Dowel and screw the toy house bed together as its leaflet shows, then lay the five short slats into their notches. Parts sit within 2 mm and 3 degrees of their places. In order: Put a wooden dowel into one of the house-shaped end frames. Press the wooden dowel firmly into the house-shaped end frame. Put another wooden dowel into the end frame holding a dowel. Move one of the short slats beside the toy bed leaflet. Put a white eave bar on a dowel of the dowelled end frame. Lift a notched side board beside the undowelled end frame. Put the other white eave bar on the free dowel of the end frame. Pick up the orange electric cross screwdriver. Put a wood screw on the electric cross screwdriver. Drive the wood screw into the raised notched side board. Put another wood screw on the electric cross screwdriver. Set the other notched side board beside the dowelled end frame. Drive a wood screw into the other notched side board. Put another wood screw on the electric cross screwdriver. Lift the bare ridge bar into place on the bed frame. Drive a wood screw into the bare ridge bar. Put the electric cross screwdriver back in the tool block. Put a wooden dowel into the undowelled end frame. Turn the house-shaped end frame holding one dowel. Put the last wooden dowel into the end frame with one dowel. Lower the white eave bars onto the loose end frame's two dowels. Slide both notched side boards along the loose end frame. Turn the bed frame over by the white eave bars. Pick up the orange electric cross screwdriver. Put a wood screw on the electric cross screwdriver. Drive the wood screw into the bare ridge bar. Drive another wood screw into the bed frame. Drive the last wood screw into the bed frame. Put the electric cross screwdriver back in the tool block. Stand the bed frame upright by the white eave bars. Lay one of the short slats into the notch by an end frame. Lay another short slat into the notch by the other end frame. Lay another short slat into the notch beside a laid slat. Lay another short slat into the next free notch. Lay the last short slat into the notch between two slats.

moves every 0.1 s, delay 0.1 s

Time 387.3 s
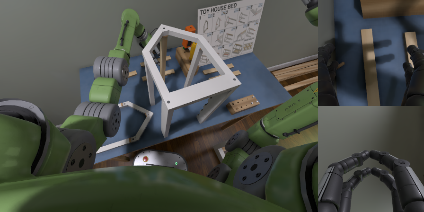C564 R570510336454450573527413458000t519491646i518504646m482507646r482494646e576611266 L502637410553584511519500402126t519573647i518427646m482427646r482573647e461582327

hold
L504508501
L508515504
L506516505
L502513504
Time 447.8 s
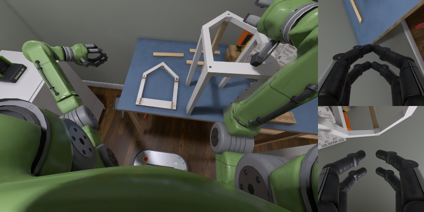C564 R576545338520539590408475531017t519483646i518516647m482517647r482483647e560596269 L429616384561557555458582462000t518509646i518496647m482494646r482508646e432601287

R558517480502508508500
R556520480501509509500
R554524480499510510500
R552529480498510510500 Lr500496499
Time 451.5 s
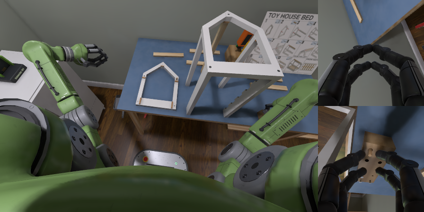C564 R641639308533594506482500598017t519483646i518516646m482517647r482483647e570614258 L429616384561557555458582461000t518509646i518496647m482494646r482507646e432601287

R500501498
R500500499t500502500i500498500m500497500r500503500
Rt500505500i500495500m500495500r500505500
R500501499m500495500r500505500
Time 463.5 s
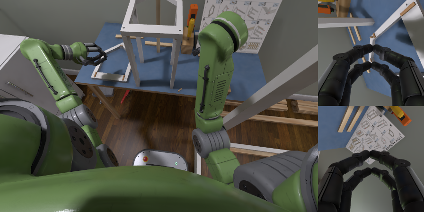C564 R559572361540550577446445564000t519492646i518504646m482506646r482494646e544605272 L429615384561557555458582461000t518509646i518496647m482494646r482507646e431600287

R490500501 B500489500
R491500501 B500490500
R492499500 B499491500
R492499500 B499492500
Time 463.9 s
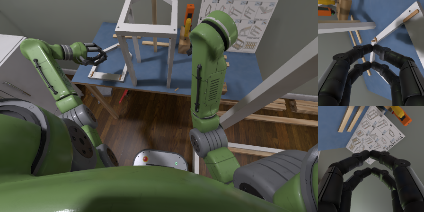C564 R554572362540550577446446564000t519492646i518504646m482506646r482494646e542604272 L429615384561557555458582461000t518509646i518496647m482494646r482507646e432600287

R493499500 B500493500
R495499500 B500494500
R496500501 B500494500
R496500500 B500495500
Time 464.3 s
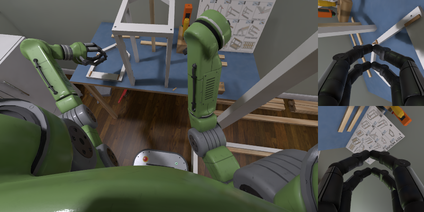C564 R551572363540550577446446564000t519492646i518504646m482506646r482494646e540604273 L429615384561557555458582461000t518509646i518496647m482494646r482507646e432600287

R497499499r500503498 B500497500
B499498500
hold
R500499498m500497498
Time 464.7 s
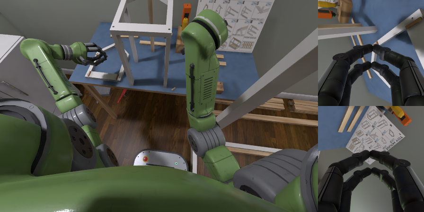C564 R550572363540550577446446564000t519492646i518504646m482506646r482493646e540604273 L429615384561557555458582461000t518509646i518496647m482494646r482507646e432600287

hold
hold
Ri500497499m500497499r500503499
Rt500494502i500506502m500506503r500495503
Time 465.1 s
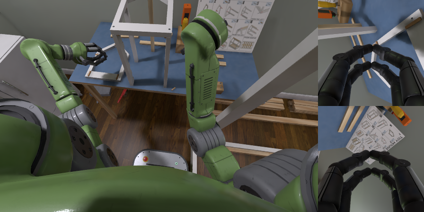C564 R550572363540550577446446564000t519492646i518505646m482506645r482493645e540604273 L429615384561557555458582461000t518509646i518496647m482494646r482507646e432600287

Rt500475506i500526506m500526507r500474507
Rt500453506i500551506m500555506r500446506 Lm500504498
Rt500447500i500558501m500558500r500441500 Lt500499499
Rt500461496i500542497m500541496r500453494
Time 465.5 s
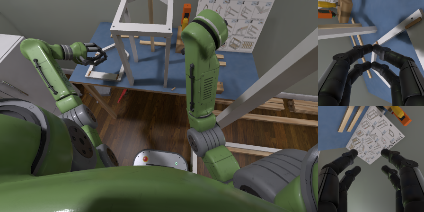C564 R550572363540550577446446564082t519449653i518547654m482552654r482449654e540604273 L429615384561557555458582461000t518509646i518496647m482495646r482507646e432600287

Rt499476494i500528493m500524493
Rt499488496r500490496
Ri500508497
R501500498t500501499i500501499m500500499r500502499
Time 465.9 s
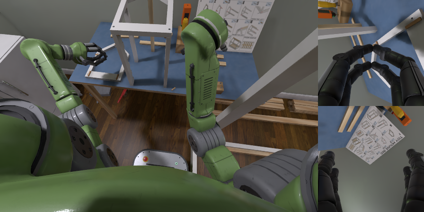C564 R550572363540550577446446564126t518425647i518574647m482575647r482425647e540604273 L429615384561557555458582461000t518510646i518496646m482495646r482507646e432600287

R498508492496496496500t500509500i500493500m500492500r500508500
R495518484491491491500t500513500i500488500m500488500r500512500
R493526480486487487500t500511499r500510499
R492530479483484484500t500509499i500491499m500491499r500510499 Lt500498500
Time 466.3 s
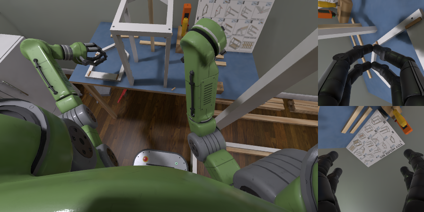C564 R548577358538554575436457563113t518435647i518565648m482565648r482435647e541606270 L429615384561557555458582461000t518510646i518496646m482495646r482507646e432600287

R492531481482482483500t500506500i500490499m500490499r500510499 Lm500503499
R492530484482481483500t500505500i500490499m500490499r500512500
R492527488482480483500t500504500i500489500m500489500r500512500
R493526490482480484500t500506500i500488498m500488498r500513497
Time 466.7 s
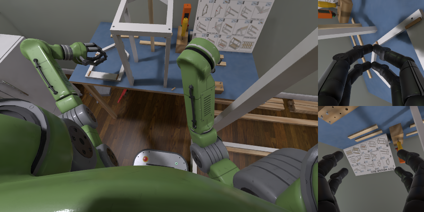C564 R544591351533564570413492549094t518444647i518553646m482554646r482447646e543609262 L429615384561557555458582461000t518509646i518496646m482494646r482507646e432600287

R494524491482479485500t500507500i500487494m500488495r500512493
R495522492483478485500t500508500i500487489m500488489r500513487
R496521494483478486500t500509499i500487486m500487486r500512487
R496521496483477487500t500509495i500489490m500488489r500511491
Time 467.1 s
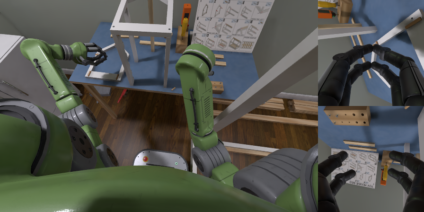C564 R541603347527575560404526512065t518454646i518535636m482536637r482466635e544610259 L429615384561557555458582461000t518509646i518496646m482494646r482507646e432600287

R496520497484476487500t500509492i500490494m500489494r500510496
R496519498485476488500t500509488i500490498m500490498r500509498
R496518500485476489500t500512488i500489499m500489499r500512499
R497517500485475489500t500510492i500489500m500489500r500505500
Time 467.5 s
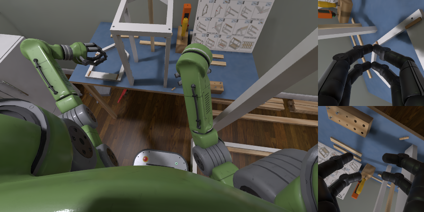C564 R539611347523583551412540475044t518465636i518524631m482524631r482476631e545610260 L429615384561557555458582461000t518509646i518496646m482494646r482507646e432600287

R498516501485474490500t500508496i500495500m500495500r500505500
R498515502486473491500t500506499i500496500m500495500r500504500
R498514503487473492500t500505500i500498500m500498500
R499514503487473493500t500508500m500498500
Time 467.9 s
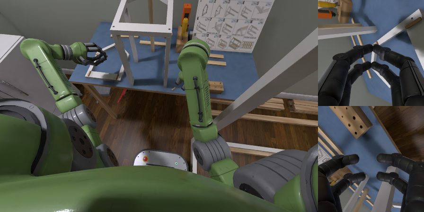C564 R537618347517590540437541435026t518475630i518517631m482516631r482483631e545608263 L429615384561557555458582461000t518509646i518496646m482494646r482507646e432600287

R499514504487472494500
R500513505488472494500t500506500
R500512505489472495500t501500500i500499500m500499500
R500512506489471497500t500503498i500494497m500494497r500506497
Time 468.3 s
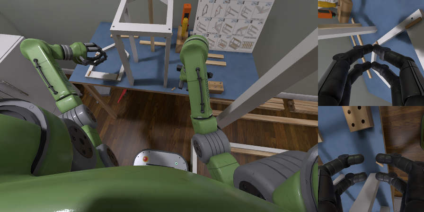C564 R536624349512595528474530408017t518482631i518515631m482515631r482485630e545607268 L429615384561557555458582461000t518509646i518496646m482494646r482507646e432600287

R500512506489470498500t500501500i500499500m500499500r500501500
R501512506490470498500t500504499i500496498m500496498r500504498
R501512506490471499500t500501501i500503501m500503501r500497501
R501512506491472500500r500498501
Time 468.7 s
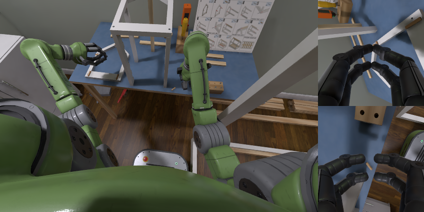C564 R536630352506599515518514403011t519485630i518512629m482512629r482488629e545605275 L429615384561557555458582461000t518509646i518496646m482494646r482507646e432600287

R501512504493474501500t500500501
R501511502494477502500
R501513501496485501500
R501516500498492501500
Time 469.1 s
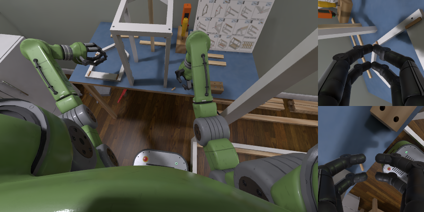C564 R536636354500600505552504415014t519485631i518515630m482515630r482486630e546604280 L429615383561557555458582461000t518509646i518496646m482494646r482507646e432600287

R501512499
R501504499500499500500
hold
Re501479491
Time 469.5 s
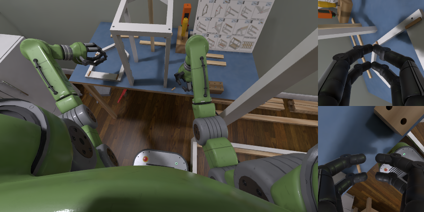C564 R536640354500600503556503417014t519485631i518515630m482515630r482486630e546607281 L429615383561557555458582461000t518509646i518496646m482494646r482507646e432600287

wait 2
R498502500t500498500i500502501m500502501r500498501
R495506502i500503501m500503501r500497501
R493509503t500498500r500497500e497504503
R492509504e497502502
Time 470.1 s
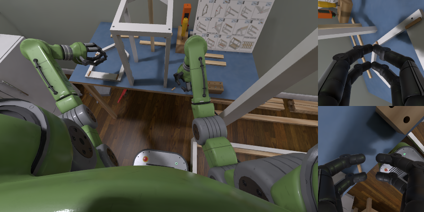C564 R535641355500600503556503417016t519484631i518516631m482516631r482484631e546608282 L429615384561557555458582461000t518509646i518496646m482494646r482507646e432600287

R491509505501499500500e496500503
R491510505
R492509504
R494507502
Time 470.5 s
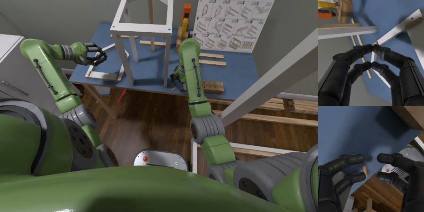C564 R530647357500600504557503418019t519483631i518518631m482517631r482482630e544609283 L429615384561557555458582461000t518509646i518496646m482494646r482507646e432600287

R498503501
hold
R501499499500500500500
hold
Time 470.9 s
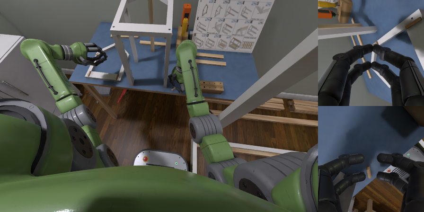C564 R529648358500600504557503418019t519483631i518518631m482517631r482482630e543610284 L429615383561557555458582461000t518509646i518496646m482494646r482507646e432600287

R500499499
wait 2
R500501499500502500500
R499503499500504501500
R498504500501504501500
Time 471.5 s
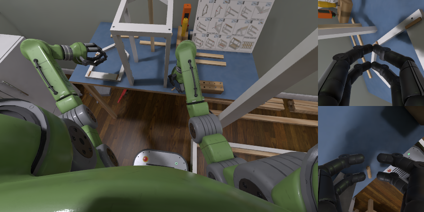C564 R529649358500600503555503417019t519483631i518518631m482517631r482482630e543610284 L429615383561557555458582461000t518509646i518496646m482494646r482507646e432600287

R499503500501504500500
R499502499
hold
hold
